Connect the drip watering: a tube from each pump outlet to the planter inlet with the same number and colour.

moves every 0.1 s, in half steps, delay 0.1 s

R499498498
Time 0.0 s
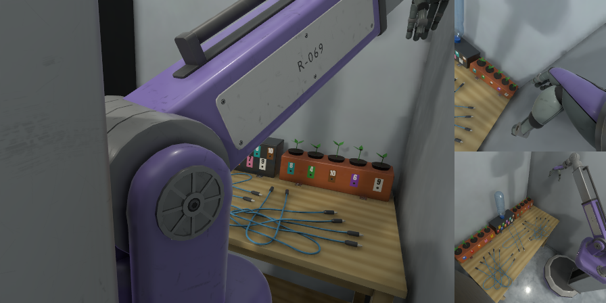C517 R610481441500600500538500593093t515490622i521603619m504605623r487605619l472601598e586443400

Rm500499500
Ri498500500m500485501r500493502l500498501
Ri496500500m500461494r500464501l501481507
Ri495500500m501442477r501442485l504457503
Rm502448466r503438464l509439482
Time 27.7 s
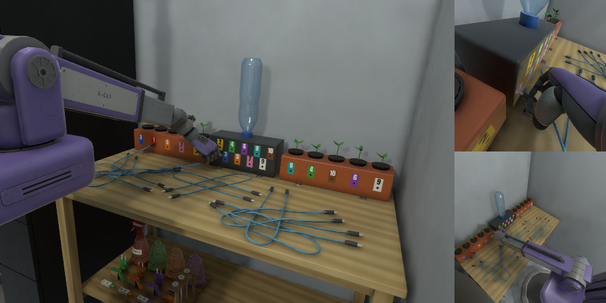C517 R487603547512592538594502466000t517537605i519556603m507532569r492529564l483531556e446550512

R504500518
R505500521
R506500525
R506500530
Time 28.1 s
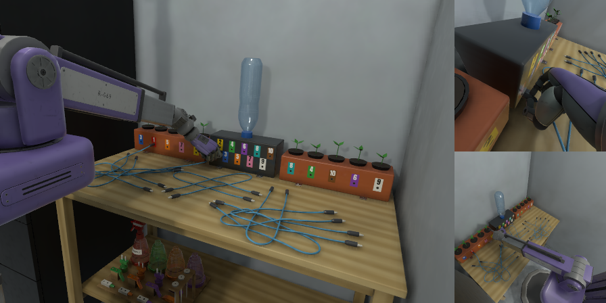C517 R488603549512592538594502465000t516537604i519557603m507532569r492529564l483531556e447550514

R506502530501498502500
R505504528
R503502520
hold
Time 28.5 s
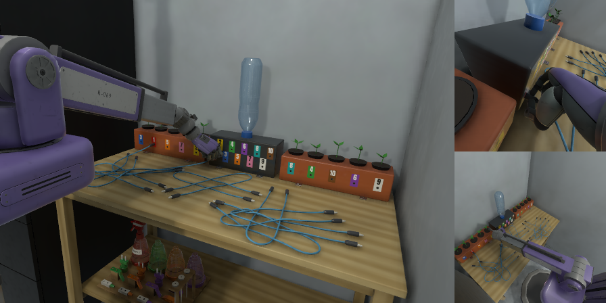C517 R488603550511592538594503465000t514538604i519557603m507532570r492529564l483531556e448550516

hold
R499502511t505516490i504485489
R495502504t501503498i501497498r500500499l500500501
R494502500t500499500i500501500r500500501l501500500
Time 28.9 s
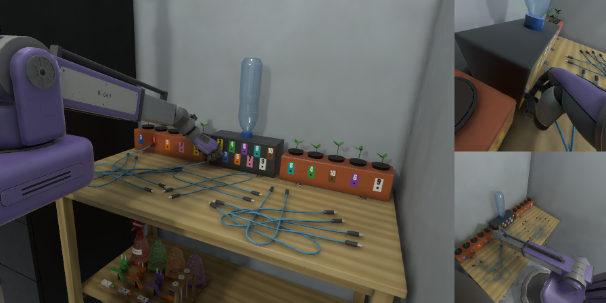C517 R488603550511591539594503466000t514538604i519558603m507532570r492529564l483531556e447550515

Rr499500500l501500500
R496502499t500498500r500500499l501500500
R495500497i500500501r500500499l499500500
R487484487t499495501i499503501l499500500
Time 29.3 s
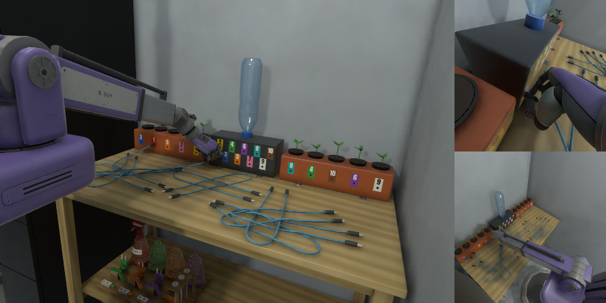C517 R488603550511592538594503466000t514536604i519560604m507532570r492528564l483531555e447550514

R473468475500498500500t501493500i499507501m500501507r500501505l500500504
R444456466501492502500t502493500i498507501m499502509r500501506l500500510
R419456466501488504500t503496500i499504501m499503511l500501511
R399466475499484504500i500501500m499503509r499502508l500500505
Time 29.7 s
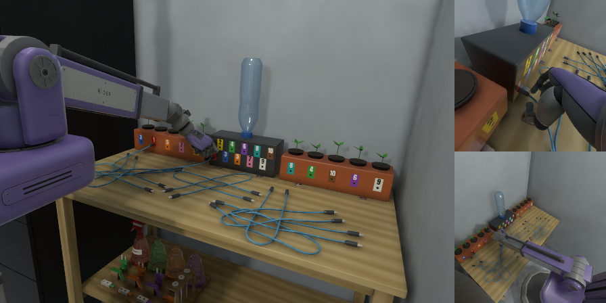C517 R477596545508592539595504470007t516529604i517568605m507534578r492529570l482531563e439543507

R391482484499482504500m500503505r499502507l501500505
R389494491500480506500t501500500m500501503l501500505
R388500493501480508500m500501503
R387500496501478508500r500500501l500501502
